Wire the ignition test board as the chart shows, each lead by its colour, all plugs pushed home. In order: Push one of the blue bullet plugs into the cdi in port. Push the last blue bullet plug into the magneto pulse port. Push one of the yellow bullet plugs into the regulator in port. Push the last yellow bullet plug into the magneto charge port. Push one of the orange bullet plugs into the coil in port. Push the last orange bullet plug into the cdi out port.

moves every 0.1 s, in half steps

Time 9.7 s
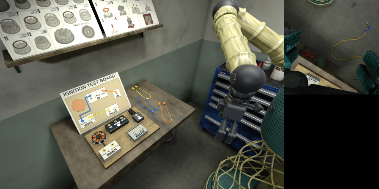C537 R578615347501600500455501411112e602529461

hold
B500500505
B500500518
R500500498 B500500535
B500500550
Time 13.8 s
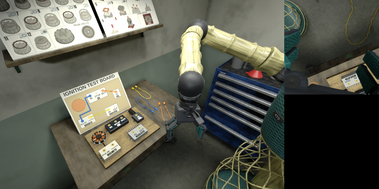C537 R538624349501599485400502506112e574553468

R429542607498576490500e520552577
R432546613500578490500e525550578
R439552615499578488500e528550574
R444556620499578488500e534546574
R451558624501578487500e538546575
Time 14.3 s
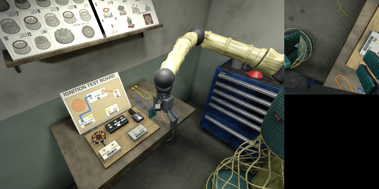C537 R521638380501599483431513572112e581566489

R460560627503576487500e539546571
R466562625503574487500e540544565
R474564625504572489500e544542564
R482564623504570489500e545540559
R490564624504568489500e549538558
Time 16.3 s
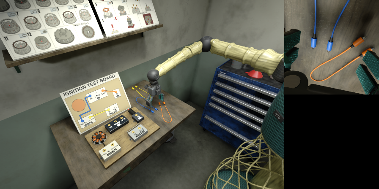C537 R520682466508599490579500561112e616593528

hold
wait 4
R501498498
hold
hold
R500500498500500500460
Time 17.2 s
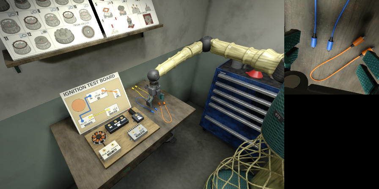C537 R520682465508599490579500562112e616593528

R496504499500496502460
R494508501500494502460
R494514501500492500460
R494516501500492500460
R494516501500494500470
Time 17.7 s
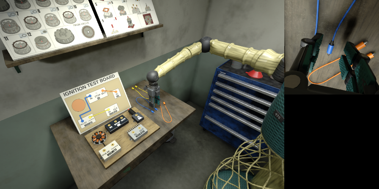C537 R519685466508599491575500566033e615594527

R497516503500496500496
R498518500
R500518498500500502496
R500516498
R502512500
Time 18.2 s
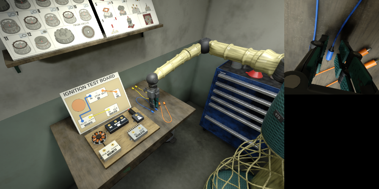C537 R518690466507599491574501567024e614596526

R502510500
R500508498
R500504498
hold
hold
hold
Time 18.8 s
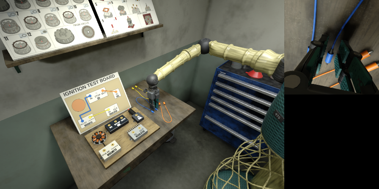C537 R518691466507599491574501567024e614596526

R501502498500498498500
R501506498
R500508498
R500508500
R500498500
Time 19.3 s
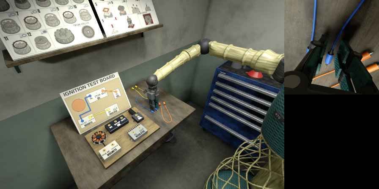C537 R518692466508599491574500568024e613597526

hold
R500500498
hold
hold
hold
hold
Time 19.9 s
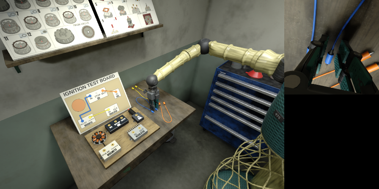C537 R518692466508599491574500568024e613597526

R500500500502500500476
hold
R500500498500500500500
hold
hold
hold
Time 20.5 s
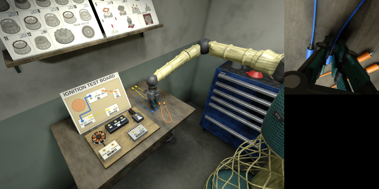C537 R518693466508599491574500568012e613597526

R498476499
R491450496
R474426484508498506500
R458416471515496513500
R444420462521494520500
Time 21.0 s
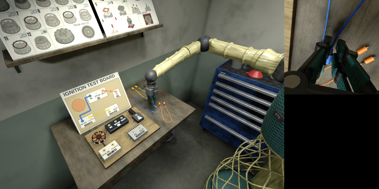C537 R513679463504600496573500569012e610590524

R437432457524494523500e459464466
R436446453527492527500e454468460
R436456453530492530500e455470459
R436462453530490532500
R438468453531490534500
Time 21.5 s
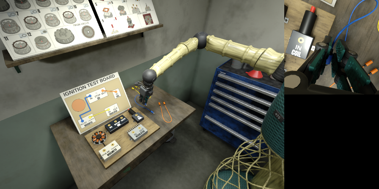C537 R496665452479596520568500574012e599581513

R440474453531490536500
R440478453529490536500
R440484453529490534500
R442486452527492537500
R439488451527490537500
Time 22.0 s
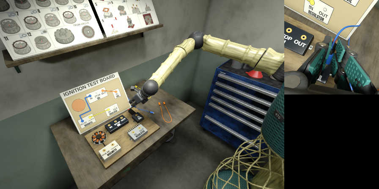C537 R479659440449576540561500579012e587577500

R440492453527490537500
R440498453525490537500
R439502451525490537500
R435506450525490537500
R430510449523490538500
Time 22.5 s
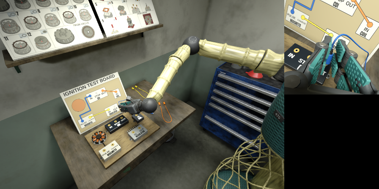C537 R462658427425545549554500584012e574580482

R428518447520492534500
R428524447517492531500
R434532454514494523500
R443538460509494514500
R463540476504496507500
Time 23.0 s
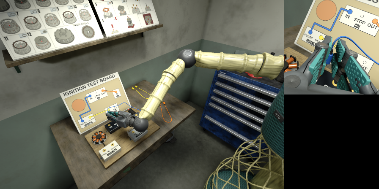C537 R443665415415519549549500587012e565593461

R483534490
R495520497500500500500
hold
hold
hold
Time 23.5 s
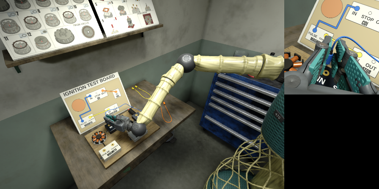C537 R441669413414518548549500587012e563597457

R500502502
hold
R500502502
R500500502
R500500502
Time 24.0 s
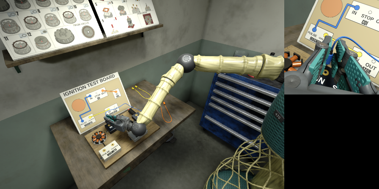C537 R441670414414518548549500587012e564597458

hold
hold
R504508501
R509518502
R506520501
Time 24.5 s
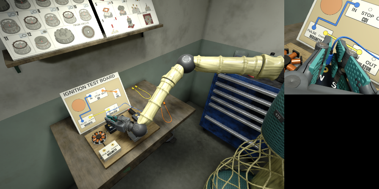C537 R442672414414518548549500587012e564598458

R502514500
R500512498
R500512500
R502512500
R504512499
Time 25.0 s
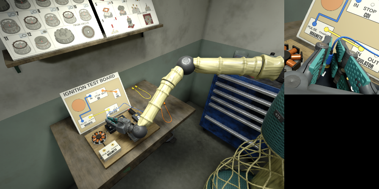C537 R442676414414518548549500587012e564600457

R505512497
R505514497
R503520497
R503524497
hold
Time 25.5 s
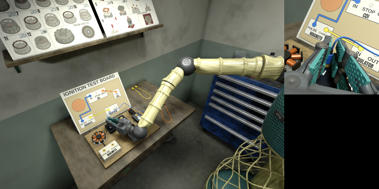C537 R443676414414515549549500587012e563602456

hold
R502524500
hold
hold
R500526500
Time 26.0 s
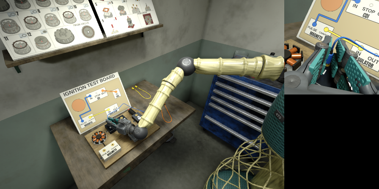C537 R443676414414515549549500587012e563602456

R500528500
R500530500
R500528498
hold
R501524498
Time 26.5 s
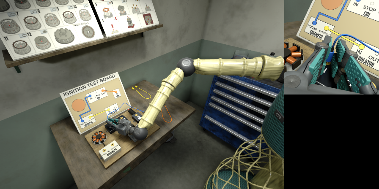C537 R443677414414515549549500587012e563603456

hold
hold
R501516498
R502508500
R504506499
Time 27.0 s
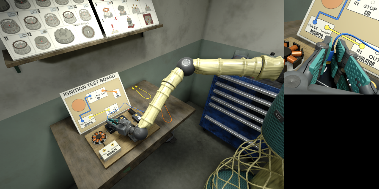C537 R443678413414516548549500587011e563602456

hold
R503508497
R501512498
R501514498
R501516498
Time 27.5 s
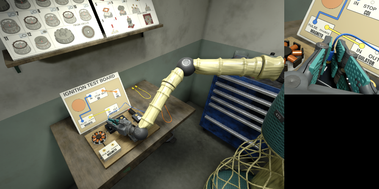C537 R443678413414516549549500587011e563602456

hold
R500516500
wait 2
R500508500
R498502500499500496510
R498500500499500496509
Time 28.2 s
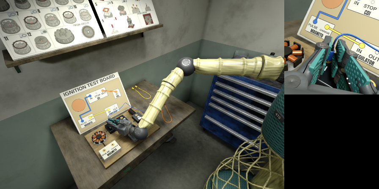C537 R443678413414517549549500587015e563602456

hold
hold
hold
R495496503
R489490507500500500480
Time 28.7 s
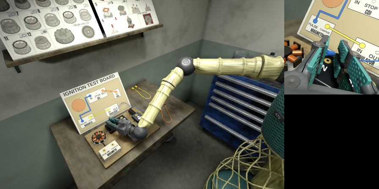C537 R443678413414518548549500587020e563602457

R491490506
hold
hold
hold
hold
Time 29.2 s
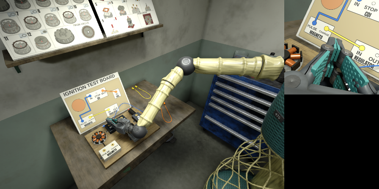C537 R442676414414518548549500587000e564601457

hold
hold
R500498498
hold
R501498498
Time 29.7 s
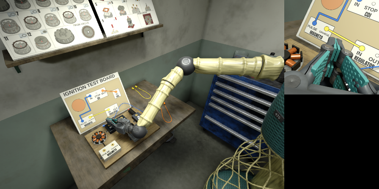C537 R442676414414518548549500587000e563601457

R501500498
hold
hold
R503478503497498497510
R508454508493498489512
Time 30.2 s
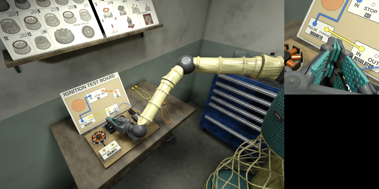C537 R442674415414520548549500587004e564600458

R523434521489498480500
R538432532485496473508
R550440546482496467500
R555456549481496463507
R557470548481496461500
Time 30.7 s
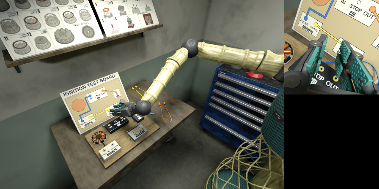C537 R454659424422549540546500589027e572582478

R558480546480496459508
R558488546480496459500
R556492546480496459508
R556500546480496457500
R556504546480496457507
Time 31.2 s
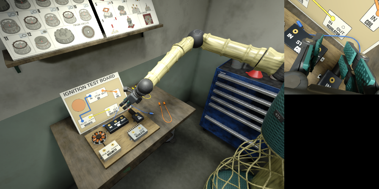C537 R469657437445579526542500591047e585573496

R558508544480494457500
R560512546482494457508e535506543
R562518547482496457500e532516540
R564524545482496459507e529520536
R566532546485496460500e529522534
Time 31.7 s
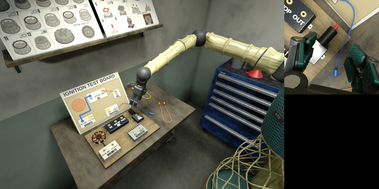C537 R486661448477597509538501593066e594575508

R570538545485496462500
R572550545487496462500
R570558545488496466500
R560566535493498477500
R546568528497500488500
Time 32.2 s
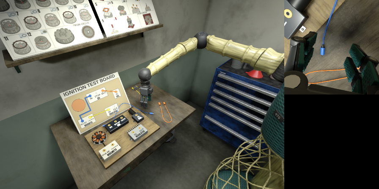C537 R503676459503600499535500593066e601582516

R526554514499500496500
R512538506
R504520499
hold
hold
hold
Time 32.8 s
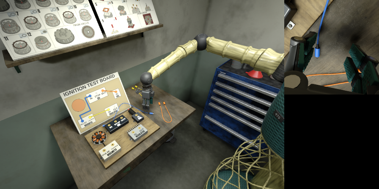C537 R506683461504600498536500593066e602585517

hold
R508510482500490500474
R514518464500478500464
R516522455502474500500
R513520460502476500479e485514487
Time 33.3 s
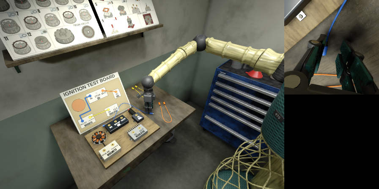C537 R508686454504600500521500598026e601586516

R508524471500484498500
R503526487498492500497
R501522498500498500500
R502518501
R502510510
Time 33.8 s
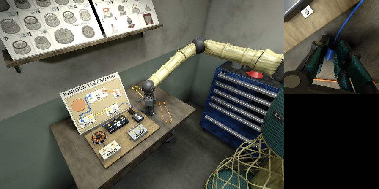C537 R509692452505600500516500599021e599589514

R505504521
R505498530
R502498528
R487498513
R469500501
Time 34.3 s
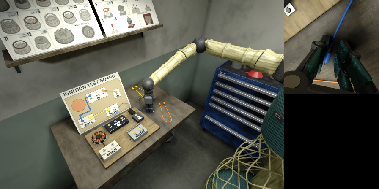C537 R508692457505600499516500599021e601590516

R461500499
R466500502
R480498503
R492498500
hold
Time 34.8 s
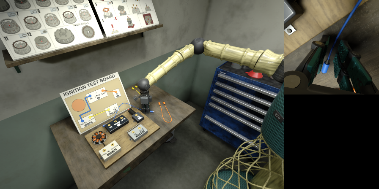C537 R502693458505600499516500599021e597590512

hold
R500498500500500502489
R502498500500502502500
R508500498
R512500497
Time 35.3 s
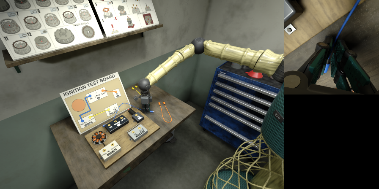C537 R503693458504600500517500599010e597590513

R513500495
R511500495
R508504498
R502506500
hold
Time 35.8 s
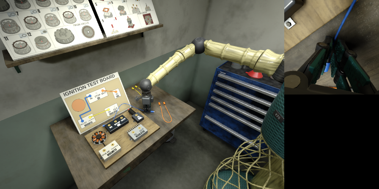C537 R504693457504600500517500599010e598590514

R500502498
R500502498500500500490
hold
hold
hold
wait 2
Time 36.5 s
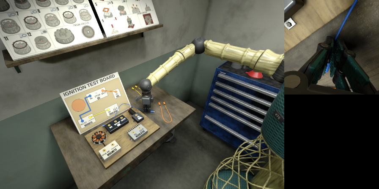C537 R504693457504600500517500599007e598590514

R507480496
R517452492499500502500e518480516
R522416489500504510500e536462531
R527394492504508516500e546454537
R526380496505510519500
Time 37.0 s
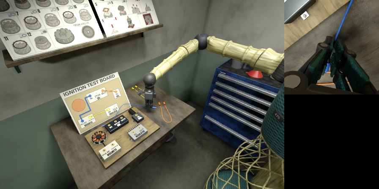C537 R508677456497600500520500598008e605583519

R525384500505510521500
R519380504506510525500
R516378508506512527500
R515378513509514529500e556462530
R516378515511514530500
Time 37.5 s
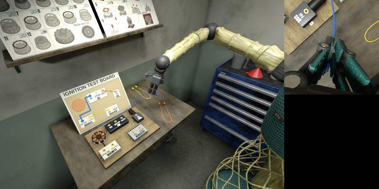C537 R514646457473596508530501595007e620570528

R516380517511514530500
R514382517511514530500
R516382517513514530500
R516384517513514528500e536474512
R517382519512514526500e533474509
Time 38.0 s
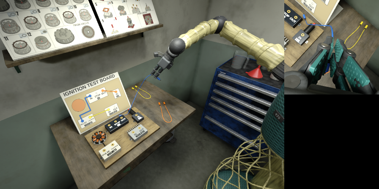C537 R518614462449583523542501591007e633561533

R519384518512512524500e530472505
R523386517513510520500e528472504
R526390514510508516500
R526400513506506509500
R523416511503502503500
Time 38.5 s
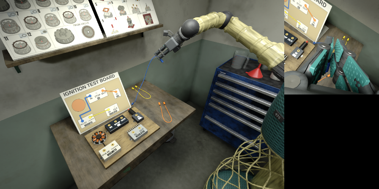C537 R524584467439571534549501587006e641553535

R516440507
R511462504
R504480501
hold
hold
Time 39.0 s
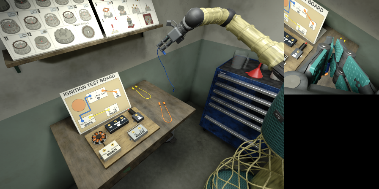C537 R527575468438571534549500587006e644551535

hold
hold
hold
hold
hold
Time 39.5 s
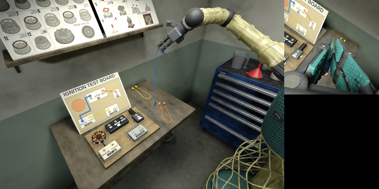C537 R527575468438571534549500587006e644551535

hold
hold
hold
hold
hold
